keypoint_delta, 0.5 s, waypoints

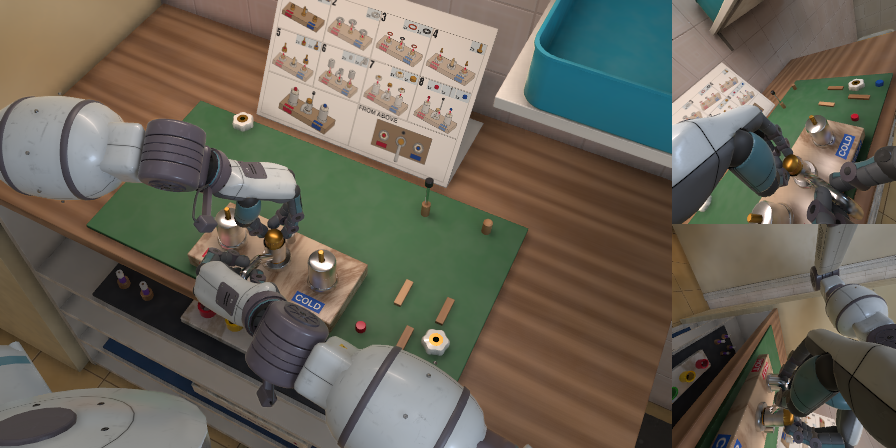R -153 934 601, 14 65 75, -92 -19 34, 7, tips 21 41 153, 30 70 154, 6 67 150. L -113 931 685, 1 100 2, -88 2 -47, 8, tips 14 -41 151, 34 -75 155, 9 -63 151. Base. Camera 1043, -1 80 60, 100 1 0

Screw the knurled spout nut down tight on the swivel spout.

R498499499492497504505500498t502522493i499489495m501495497 L501500493494500494501501500t500501500i500499500m500499500
